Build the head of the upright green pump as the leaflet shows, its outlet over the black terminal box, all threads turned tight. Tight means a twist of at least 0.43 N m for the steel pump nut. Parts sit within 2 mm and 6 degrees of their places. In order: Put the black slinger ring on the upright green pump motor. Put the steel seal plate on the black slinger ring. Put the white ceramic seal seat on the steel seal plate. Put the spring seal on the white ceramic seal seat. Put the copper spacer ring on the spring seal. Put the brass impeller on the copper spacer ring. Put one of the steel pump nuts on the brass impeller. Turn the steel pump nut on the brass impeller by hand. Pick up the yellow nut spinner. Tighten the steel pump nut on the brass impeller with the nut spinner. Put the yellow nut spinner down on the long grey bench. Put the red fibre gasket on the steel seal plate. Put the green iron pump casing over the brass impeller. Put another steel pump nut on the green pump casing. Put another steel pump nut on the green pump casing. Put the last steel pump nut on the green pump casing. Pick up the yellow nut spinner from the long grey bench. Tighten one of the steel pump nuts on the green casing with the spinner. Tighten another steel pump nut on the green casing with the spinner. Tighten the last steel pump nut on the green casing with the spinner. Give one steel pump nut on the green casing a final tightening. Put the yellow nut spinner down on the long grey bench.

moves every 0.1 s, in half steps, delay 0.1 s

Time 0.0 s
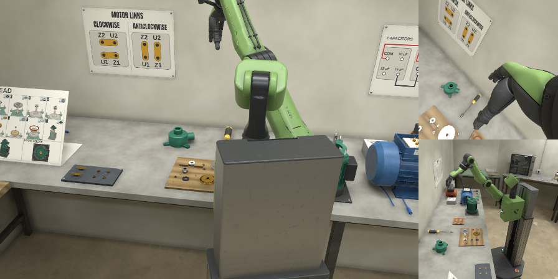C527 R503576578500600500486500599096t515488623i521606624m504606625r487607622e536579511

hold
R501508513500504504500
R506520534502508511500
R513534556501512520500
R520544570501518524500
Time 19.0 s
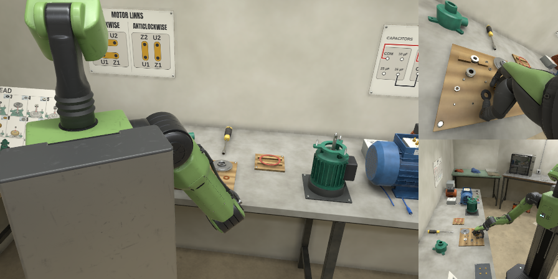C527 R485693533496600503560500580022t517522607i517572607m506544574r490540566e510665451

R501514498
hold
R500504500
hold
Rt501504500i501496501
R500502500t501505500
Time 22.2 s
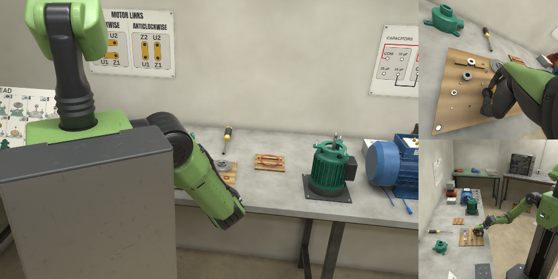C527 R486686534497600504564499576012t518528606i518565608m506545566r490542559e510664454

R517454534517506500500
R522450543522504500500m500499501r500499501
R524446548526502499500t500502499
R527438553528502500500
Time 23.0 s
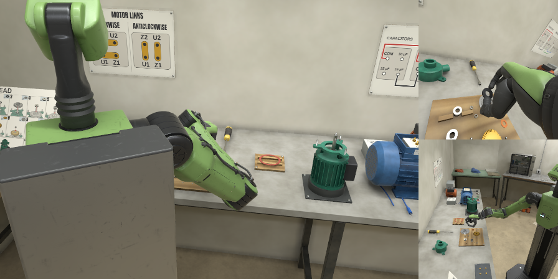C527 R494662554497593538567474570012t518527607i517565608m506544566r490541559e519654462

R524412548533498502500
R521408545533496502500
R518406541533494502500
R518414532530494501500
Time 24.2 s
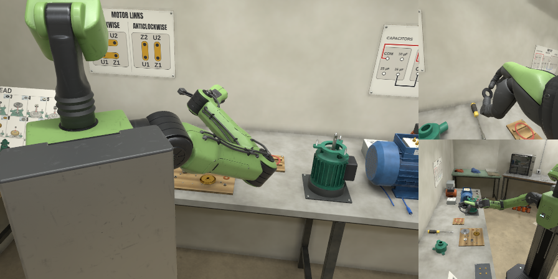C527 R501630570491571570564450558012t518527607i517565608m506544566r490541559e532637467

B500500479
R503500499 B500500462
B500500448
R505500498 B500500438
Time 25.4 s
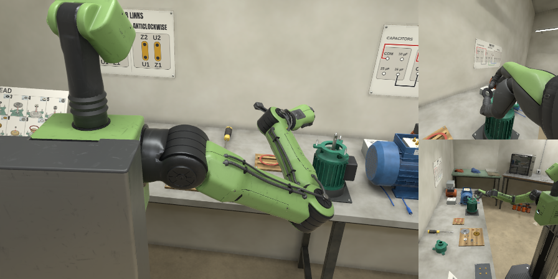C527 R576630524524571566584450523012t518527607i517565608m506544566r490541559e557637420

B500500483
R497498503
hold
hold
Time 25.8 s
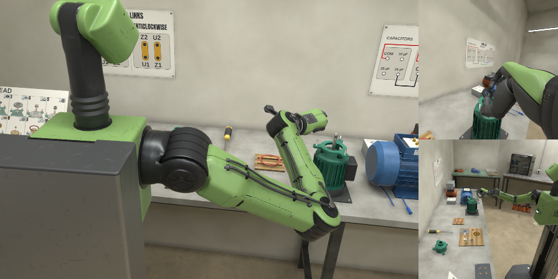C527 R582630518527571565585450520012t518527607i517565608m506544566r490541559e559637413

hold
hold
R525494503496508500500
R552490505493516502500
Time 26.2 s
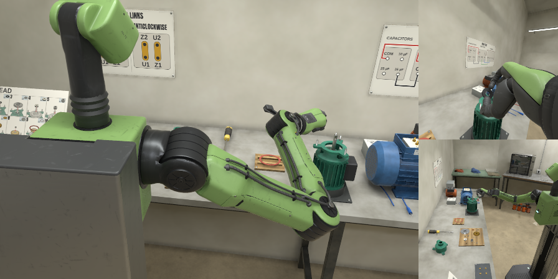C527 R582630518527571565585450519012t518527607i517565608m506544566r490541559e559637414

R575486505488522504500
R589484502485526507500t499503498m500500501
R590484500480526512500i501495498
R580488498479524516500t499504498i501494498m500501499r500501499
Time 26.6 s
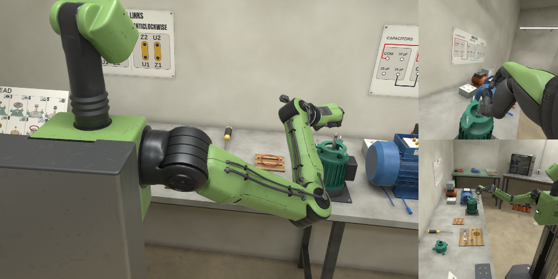C527 R599627519533578553589455510012t518528607i517565608m506544567r490541559e557636423

R565492497478518519500m500501498r500501498
R553496497476514523500t499505497i501493497m500500497
R536496501477508526500t500506497i502492496m500500498r500501498
R522496504479504528500
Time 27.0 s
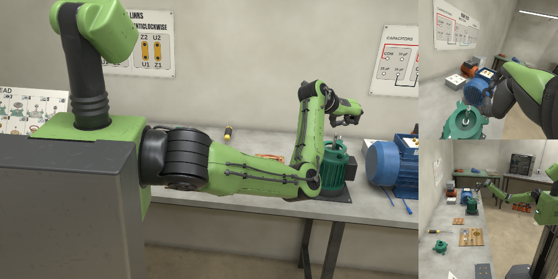C527 R611627519525590535596471505012t517528607i517565608m506544564r490542557e554630438

R506496507480498529500m500501499
R495498509481494527500
R486514510484496524500
R482534508488498521500
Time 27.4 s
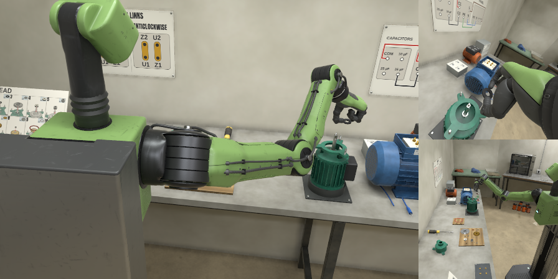C527 R611626520506597522599492510013t517528607i518565608m506545563r490543556e551620451

R487548506493504512500
R495550502499506504500
R498534499
R499512497500502500500
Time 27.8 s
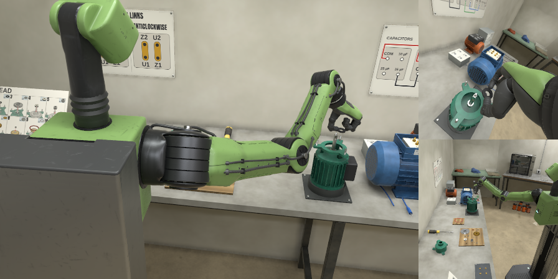C527 R609636521499598517600500507013t517528607i518565608m506545563r490543556e549620453

hold
hold
R498500512496486499500
R497504525491474496500
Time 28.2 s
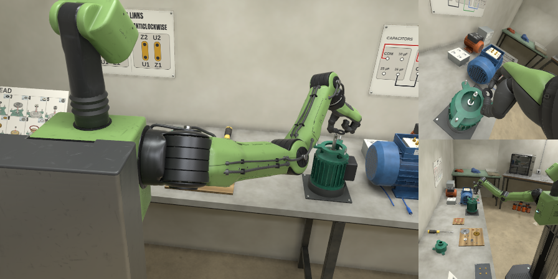C527 R609636521499599517600500508013t517528607i518565608m506545563r490543556e549621453

R495508530491472496500
R494512526493478495500
R495514518497486497500
R497516507
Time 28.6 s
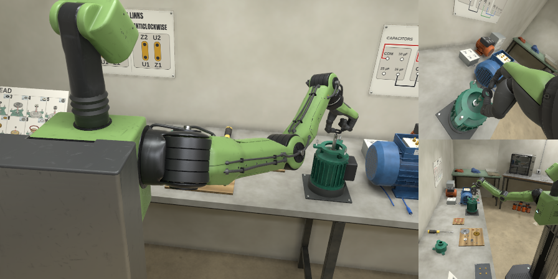C527 R608639526499599511597498525013t517528607i518565608m506545563r490543556e547619456

R499510502500500500500
hold
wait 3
R500502500
R500506500
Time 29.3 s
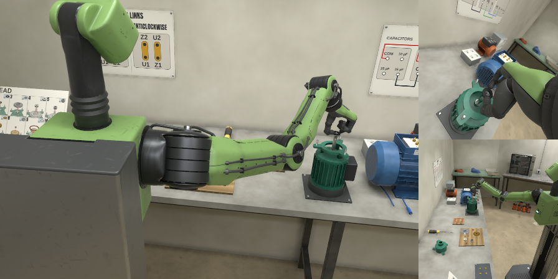C527 R608640527499599510596498526013t517528607i518565608m506545563r490543556e547619456

R500510500500502500500
R500512500
R500512500
R498512499
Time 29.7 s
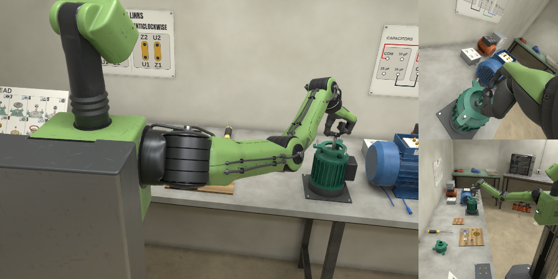C527 R608642527499599511597498525013t517528607i518565608m506545563r490543556e547620456

R500512500
R500510500500502500500
R498510499
R500510500
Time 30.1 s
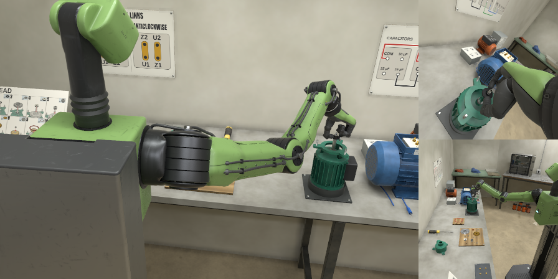C527 R608644527499599510597498525013t517528607i518565608m506545563r490543556e547621456

R500510500
R500510500
R500512500
R500512500500502500500
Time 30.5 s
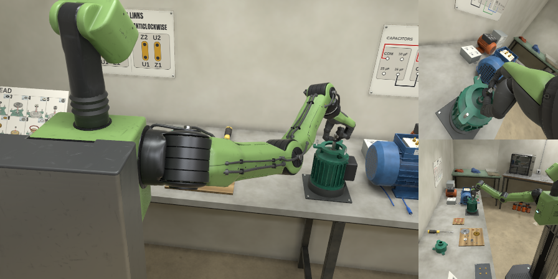C527 R608647527499599510597498524013t517528607i518565608m506545563r490543556e546622455

R500512500
R500510500
R500510500
R500510500
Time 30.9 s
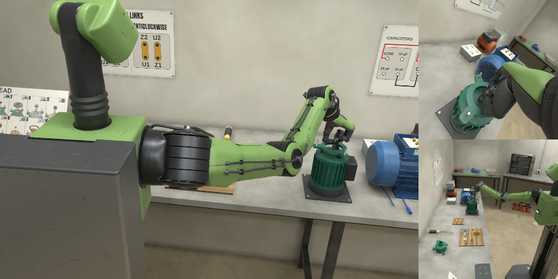C527 R608649527499599511597498524013t517527607i518565608m506545563r490543556e546623455

R500512500
R500512500
R500512500
R500510500
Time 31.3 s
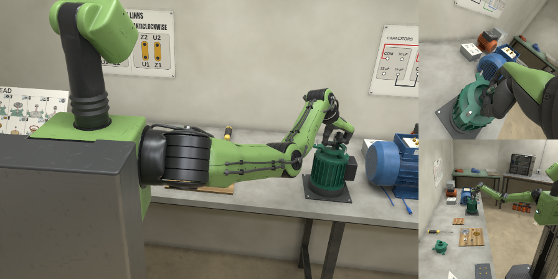C527 R608651527499599510597498523013t517527607i518565608m506545563r490543556e546624455

R500508500
Rt501506497
hold
hold
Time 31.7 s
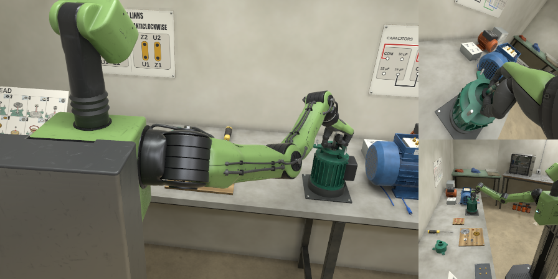C527 R608653527499599510597498523013t517527607i518565608m506545563r490543556e546625455

Rt500503499i500496499
Rt499500500i500500501
Rt499498500i500502500
Rt499497500i500503499
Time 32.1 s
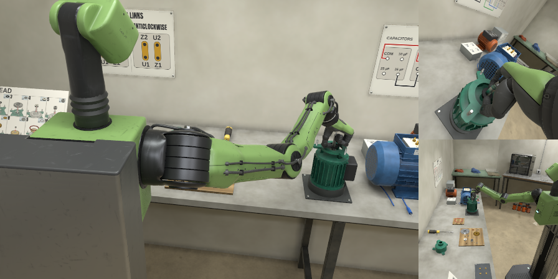C527 R608653527499599510597498523013t518527607i518565609m506545563r490543556e546625455

Rt499495500i499506499m500499502r500499502
Rt500497500m500499505r500499505
Rm500500506r500499505
Rm500500506r500499505
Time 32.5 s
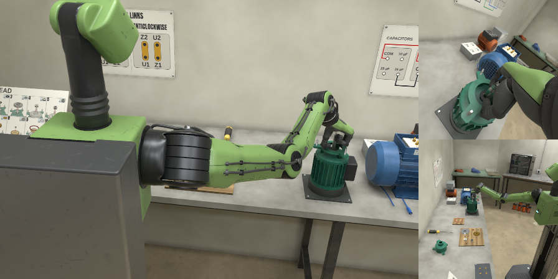C527 R608653527499599510597498523019t517523607i517570608m506544565r490542558e546625455

Rm500500505r500499505
Rm500499505r500499504
hold
Rr500499501
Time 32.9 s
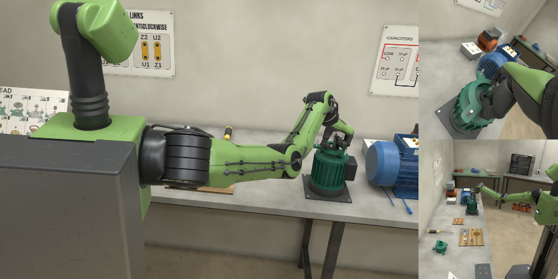C527 R608653527499599510597498523020t517523607i517571608m506544573r490541565e546625455

hold
R500486500t499494500i499506500
R500460500
R499434502503496499500
R495420507504492495500
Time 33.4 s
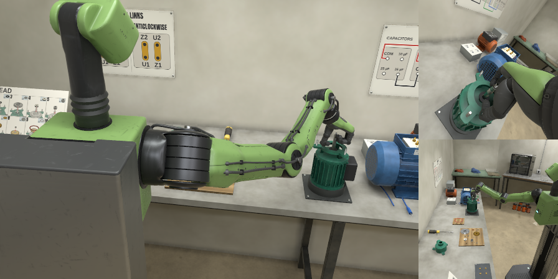C527 R608648527499599511597498524027t516518607i516576608m506544574r490540566e546622456

R488434521508488490500
R477470538517488483500
R466502549523488479500
R457514552525486480500
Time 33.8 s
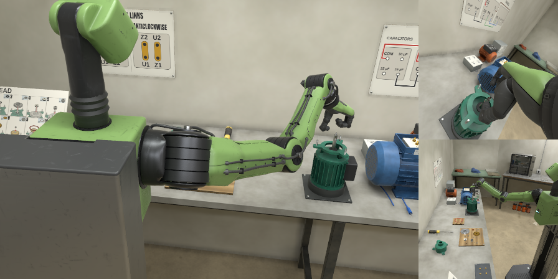C527 R606637531505598517595490530028t516517607i516577608m506544574r490540566e546622456

R447514548526484482500
R439514543528482483500
R427516539528482487500
R417518537529480492500
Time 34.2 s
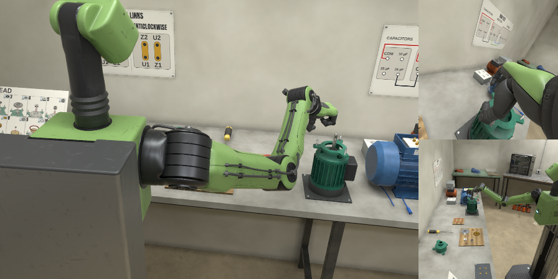C527 R594640543516591539587468537028t516517607i516577608m506544574r490540566e542638450

R408522533526478495500
R401530529520478499500
R399534523512480502500
R400538520507480505500
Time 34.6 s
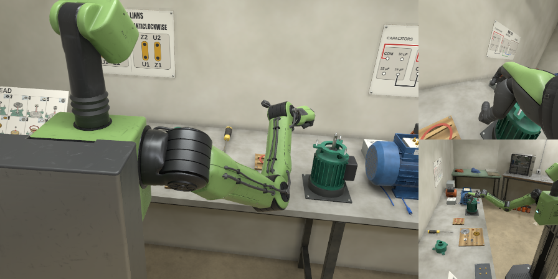C527 R577644549512583554581460543028t516517607i516577608m506544574r490540566e538646446

R403544519497482507500
R405550519490484509500
R405550519481486510500
R407552518475486510500
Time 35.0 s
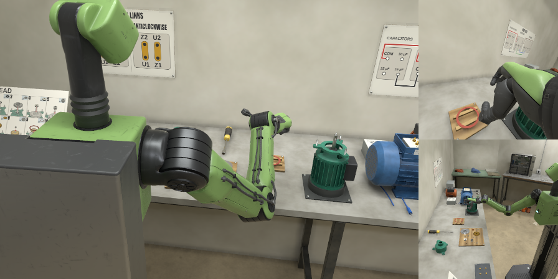C527 R557653552502584555577464553028t516517607i516577608m506544574r490540566e528654446

R407546518470484510500
R408542516470482510500
R405536513471480508500
R405530508471478508500
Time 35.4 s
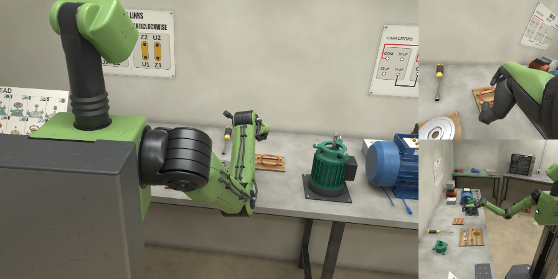C527 R538663555490592537572481567029t516517607i516577608m506544574r490540566e516655453

R412534507474478507500
R426546504479480505500
R448556502486486503500
R474558501
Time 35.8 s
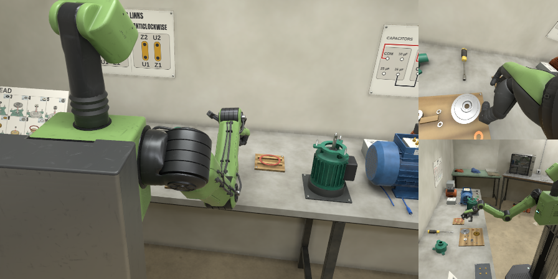C527 R519671555482597517561497579029t516517607i516577608m506544574r490540566e506654459

R494544500
R500522500500500500500
hold
hold
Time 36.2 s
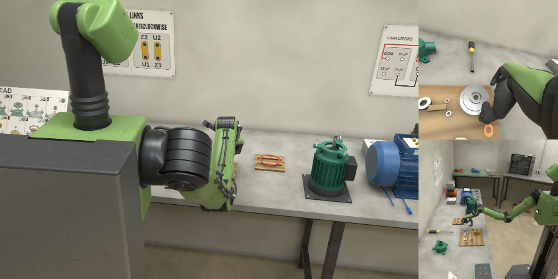C527 R516680555480597514559500581029t516517607i516577608m506544574r490540566e504656458

hold
hold
R489518511500496500500
R479536520500492500500
R478546519500492500500
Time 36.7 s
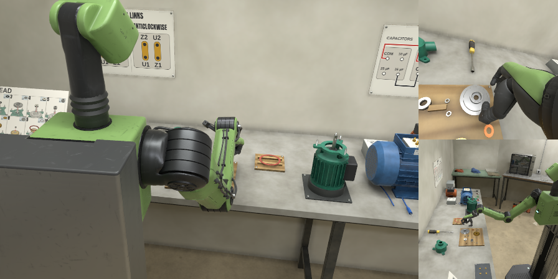C527 R516681556480597514558500582029t516517607i516577608m506544574r490540566e503655458

R484544515502494501500
R491538507
R497530501500498500500
R500518500
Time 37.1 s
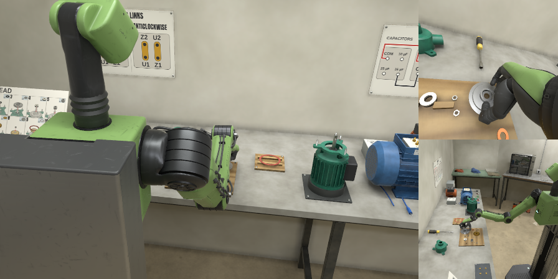C527 R512690559479597513554500584029t516517607i516577608m506544574r490540566e501655459

hold
hold
Rt500505500i500496500
Rt501506500i501495500
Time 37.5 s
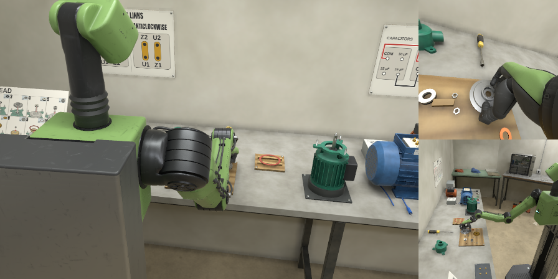C527 R512692559480597513554500584028t516517607i516577608m506544574r490540566e500655459

Ri501495500
Ri500495500
Ri500495500
Ri500500499
R500502500t499499499i500497499
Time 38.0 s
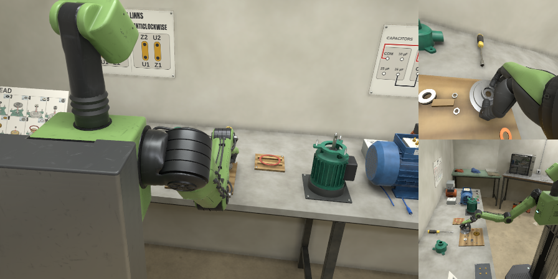C527 R512692559480597513554500584020t517522607i517570608m506544574r490540566e500655459

Rt500506498i502492497m500500497r500501498
R498504499t500512496i502486494r500500497
Rt501514496i503486494m500500497r500500497
R498504499t501515496i502484494m500500497r500500497
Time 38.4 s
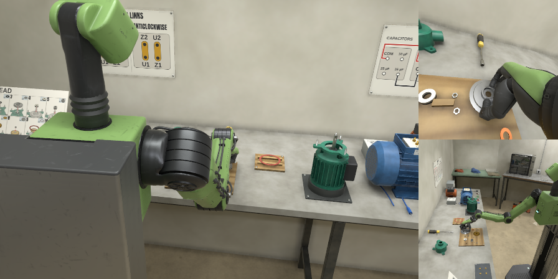C527 R512693559479597513554500584019t517523606i517569607m506544572r490540564e500655459

Rm500500497r500500497
R500506500i503484493m500500497r500500497
Rt501515495m500500497r500501497
hold
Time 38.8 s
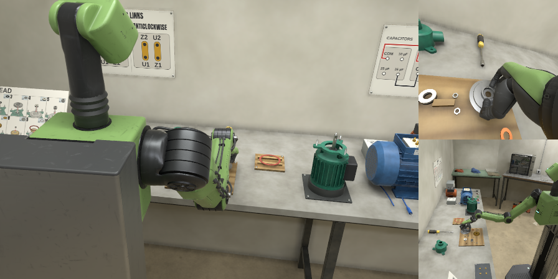C527 R512692559479597513554500584018t517523607i517569608m506544568r490540560e500655459

Rm500500497r500501497
hold
Rm500500497r500501498
R501506498
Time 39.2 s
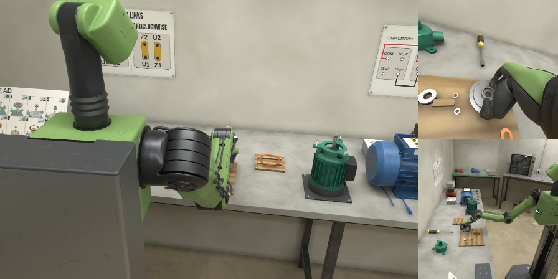C527 R512692559479597513554500584018t517523606i517569608m506544564r490542556e500655459

R501504498
R500498500t502515495m500501499r500501500
R500488500
R500476500
R502464501
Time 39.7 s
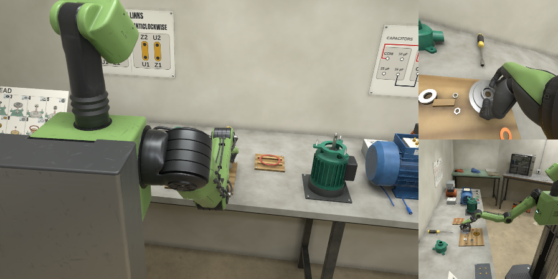C527 R512692559479597512554501584019t517523607i517569608m506545562r490543556e500655459

R504454500503502499500
R509448499
R524448494501504496500
R538452489500504494500
